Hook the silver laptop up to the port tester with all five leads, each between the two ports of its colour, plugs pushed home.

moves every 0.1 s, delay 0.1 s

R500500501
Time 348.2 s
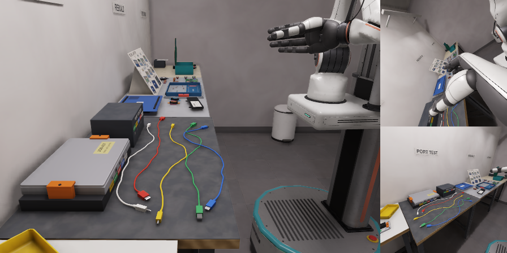C521 R572503486403515519520500598136t521485675i530648677m506649678r482650673l460647646e648442525

B501502500
B505507499
B511514499
B516522498
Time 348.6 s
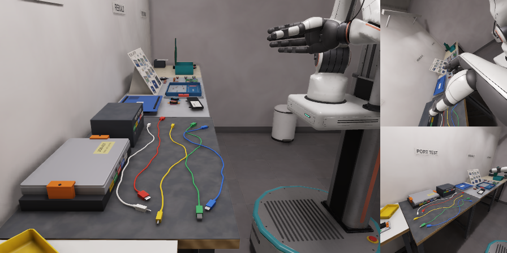C521 R571503484403515519520500598136t521485675i530648677m506649678r482650673l460647646e647442524

B521528498
B525534497
B529539497
B533545496
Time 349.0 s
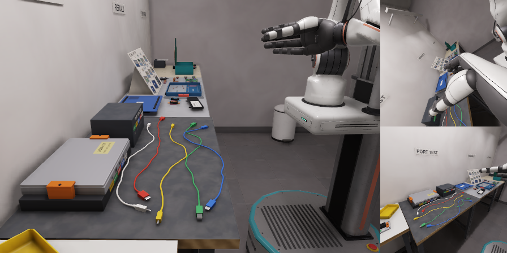C521 R562503471403515520520500598136t521485675i530648677m506649678r482650673l460647646e639442512

B536548496
B539552496
B541555496
B542556495
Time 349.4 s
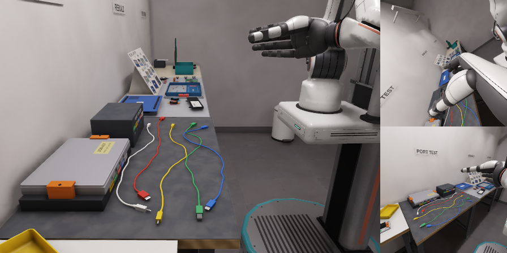C521 R547503450403515521521499598136t521485675i530648677m506649678r482650673l460647646e625442491

B541556495
B541556495
B540555495
R500499502 B539553496
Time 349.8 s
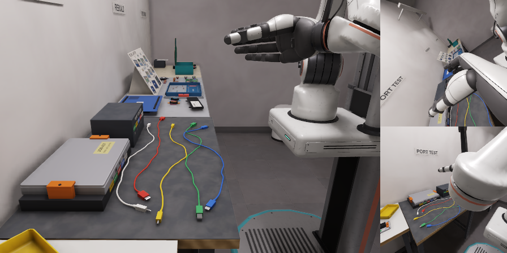C521 R529503425404515523523499597136t521484675i530648677m506649678r482650673l460647646e608442466

B537550496
B534546496
B531541496
B527536497
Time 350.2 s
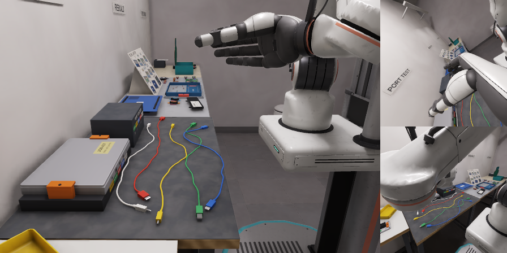C521 R513503405404515524524499597136t521484675i530648677m506649678r482650673l460647646e592442444

B522530498
B518524498
B513517498
B508510499
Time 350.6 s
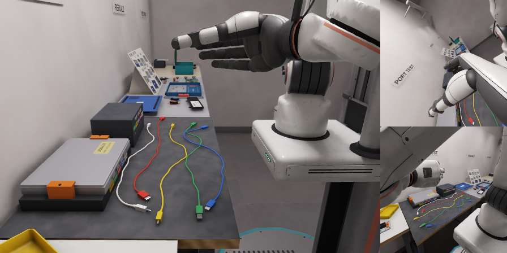C521 R504503393404515525525499597136t521484675i530648677m506649678r482650673l460647646e582442430

hold
hold
hold
hold
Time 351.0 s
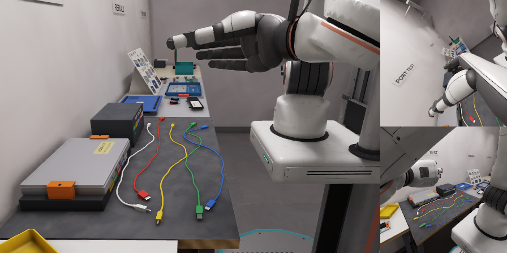C521 R503503392404515525525500597136t521484675i530648677m506649678r482650673l460647646e580442427

hold
hold
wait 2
Ri498500500m500486500r500495501
Ri495500500m500451489r500467498l502482507
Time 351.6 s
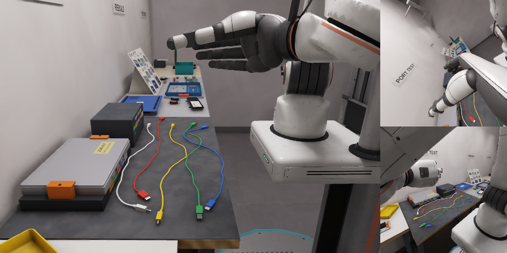C521 R503503392404515525525499597136t521484675i530648677m506649678r482650673l460647646e580442427

Ri493500499m502423457r502419471l506440504
Ri494500499m503434436r503418436l510413472
Rm503466448r503450428l508433436
Rr501488453
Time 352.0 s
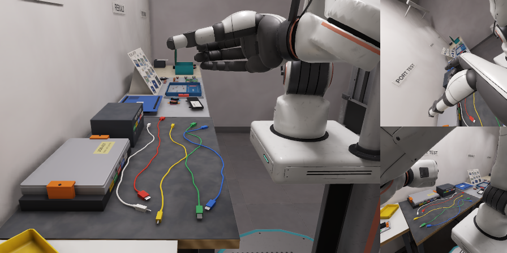C521 R503503392404515525525500597103t521485675i523648676m507570636r484569642l466583647e580442427

Rm500498490r501500483l501498470
Rm501500493r500501496l500502490
Rr500500498
Rl500501496
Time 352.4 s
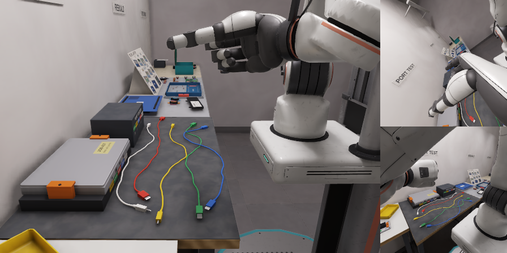C521 R503503392404515525525499597099t521484675i522648676m509562607r486557595l470554588e580442427

hold
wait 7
R497501504500502499500t500504501i500489502
R494502508500504498500t500509501i500483502
R489504514501507495500t500512501i500483501
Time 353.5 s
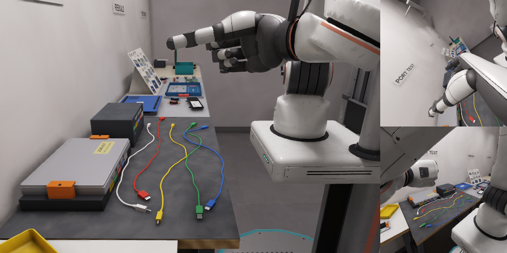C521 R502503392405516526526499597097t521485675i522645677m509562605r486557594l469555585e580442427

R485507521501511493500t500513500i500487500
R479510529501515491500t500512500i500487500
R476512535501517489500t500513500i500486500
R474514541500520488500t500513500i500487496
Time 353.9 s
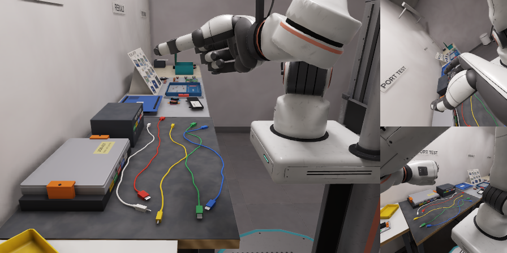C521 R496507401412524541541494591070t522501676i522624678m509562605r486557594l469555585e576443425

R474515546498522486500t500512500i500488488
R474516548496522486500t500511499i501488480
R477516549495522487500t500510495i502489484
R478516550494521487500t500510488i502490492
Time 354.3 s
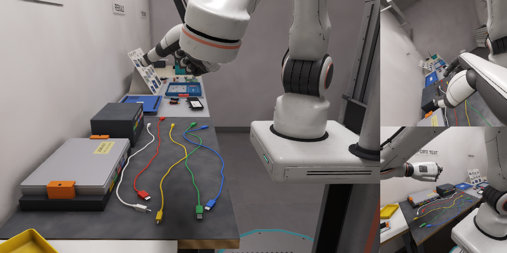C521 R486514421436541565565485574045t522517676i522605665m509562605r486557594l469555585e565446423

R479516550492521488500t501509483i502490498
R480516551490521489500i501494499
R480515551489520490500t501508490i500496500
R481515552488519492500t502511495
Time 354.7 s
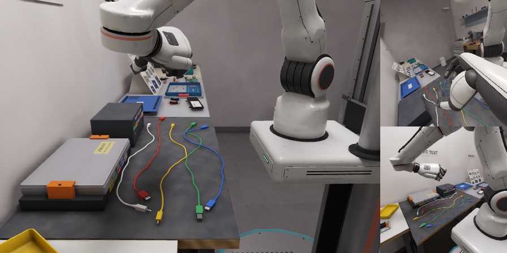C521 R478523443469559575583478551026t523530660i525593657m509562605r486557594l469555585e550450426

R481515554488518494500t502510497
R482515556487517496500t501507499
R482515558486518498500t500500499i501495498m500500499r500500499l501500499
R484514561486517500500t500499500i500499500m499500500r500501500l501500500
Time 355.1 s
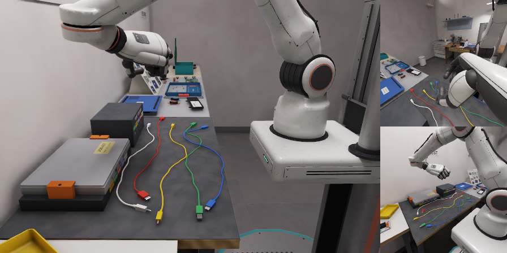C521 R470531466498574567593476529015t524540655i524591657m509562605r486557594l469555585e536457436

R485514565485516501500t500499500i500499500
R487514568485515503500t500503500i500502500m500500501r500500501
R490513570486515505500i500501500
R494512574487514507500t500502500
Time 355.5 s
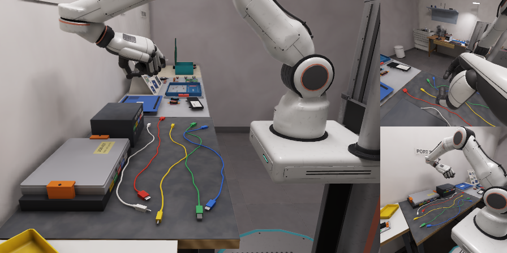C521 R464539492514587547598480509014t524540655i525590656m509562605r486557594l470556585e524465452

R498511577488513508500
R504507579494514509500
R509504578500514509500
R512500567503512508500
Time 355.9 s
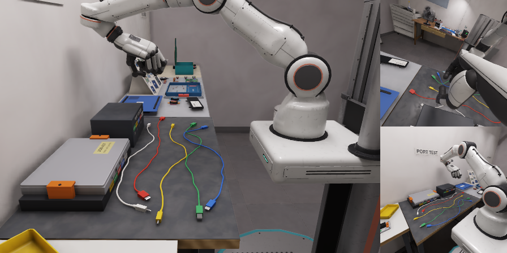C521 R463545524514595528599489488012t524542654i525591657m509562605r486557594l470555585e518476473

R513499553504509506500
R510498535504506504500
R506498521503504502500
R502497509
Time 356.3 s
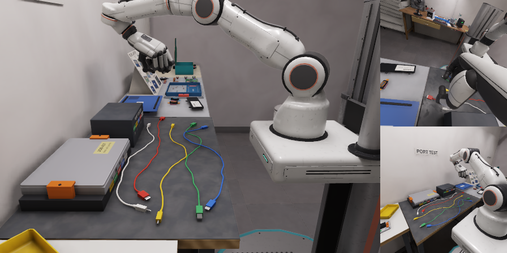C521 R468546548510595528596498473012t524542654i525591657m509562605r486557594l470555585e519483486

R500498502502500501500
R500498498
hold
hold
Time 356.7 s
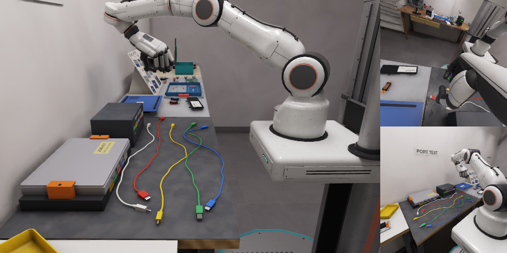C521 R468546551509595530596500471012t524542654i525591657m509562605r486557594l470555585e520484487

hold
hold
R501498499
R502498499
hold
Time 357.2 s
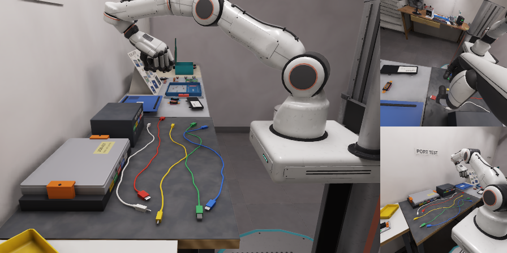C521 R468546551509595530596500471012t524542654i525591657m509562605r486557594l470555585e520484487

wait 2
R501500499
R501504499e499506500
R501510499e499512500
R501517499e500518500
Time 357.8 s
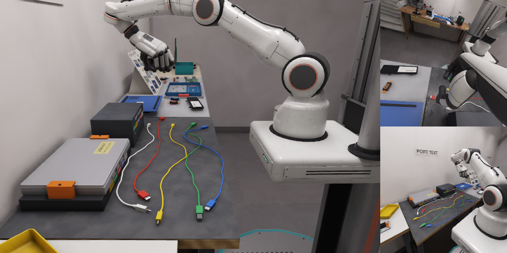C521 R468546551509595530596500471012t524542654i525591657m509562605r486557594l470555585e520484487

R501521499e500520499
R502525499e500521499
R501524499e500521500
R501521499e500521500
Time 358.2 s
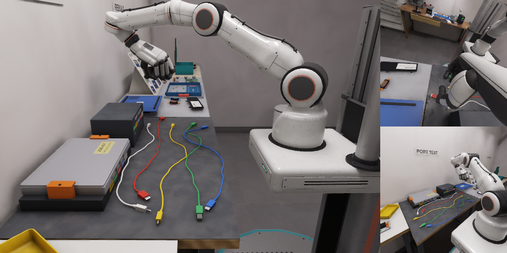C521 R468556551509595530596500471012t524542654i525591657m509562605r486557594l470555585e520492487

R501518499e500520500
R501518499e500520500
R501518499e500519500
R501518499e500520500
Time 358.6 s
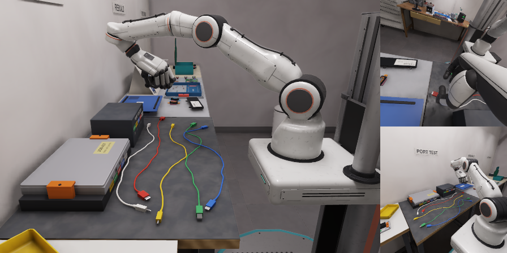C521 R468565551509595530596500471012t524542654i525591657m509562605r486557594l470555585e520501487

R501519499e500521500
R501520499e500521500
R502520499e500521500
R502519499e500522500
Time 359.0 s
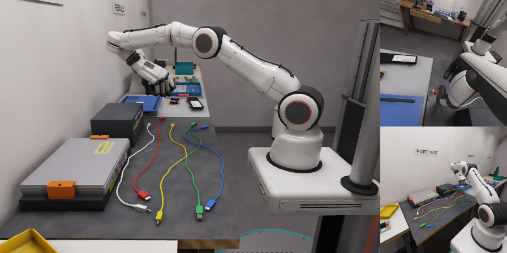C521 R468574551509595530596500471012t524542654i525591657m509562605r486557594l470555585e520510487

R501520500e500523500
R501521500e499523500
R501521499e499522500
R501520499e500521500
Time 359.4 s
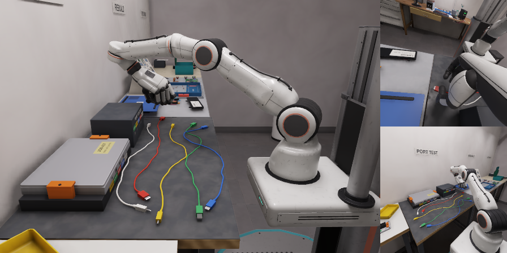C521 R468582551509595530596500471012t524542654i525591657m509562605r486557594l470555585e520520487

R501518499e500521500
R501513499e500520500
R501506499e500513500
hold
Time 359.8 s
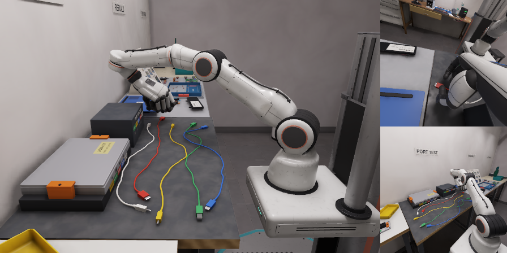C521 R468591551509595530596500471012t524542654i525591657m509562605r486557594l470555585e520529487

R501499500
hold
hold
hold
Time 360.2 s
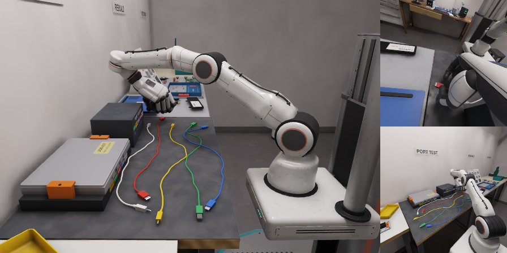C521 R468592551509595530596500471012t524542654i525591657m509562605r486557594l470555585e520530487

R501500500
R501502500
R502504500
R502505500500501500500
R501505500
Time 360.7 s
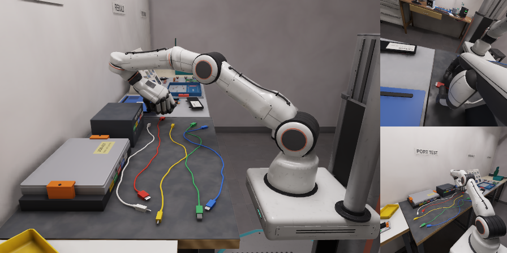C521 R468593551509595530596500471012t524542654i525591657m509562605r486557594l470555585e520530487

R501505500
R501504500500501500500
R501504500
R501505500
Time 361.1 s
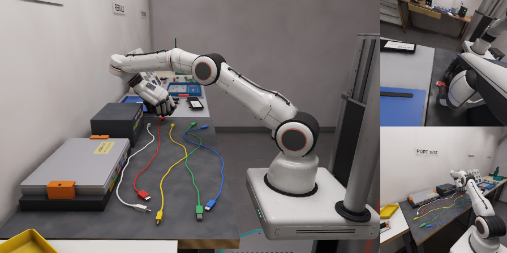C521 R468595552510595530595500470012t524542654i525591657m509562605r486557594l470555585e519531487

R502505500501501500500
R501504500
R501504500500501500500
R501504500
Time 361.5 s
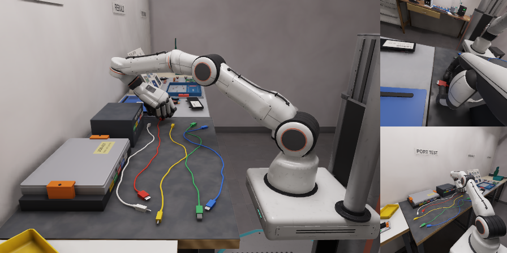C521 R469598552510595531595500469012t524542654i525591657m509562605r486557594l470555585e519532488

R501505500
R501504499
R501499499
R501498500
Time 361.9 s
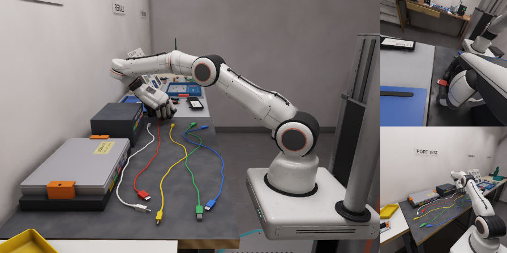C521 R469599552510595530595500468012t524542654i525591657m509562605r486557594l470555585e519532488

hold
hold
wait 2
R501501499
R501502499
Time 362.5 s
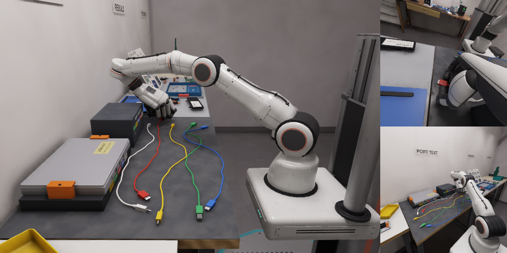C521 R469599552510595530595500468012t524542654i525591657m509562605r486557594l470555585e519532488

hold
hold
hold
R502501500
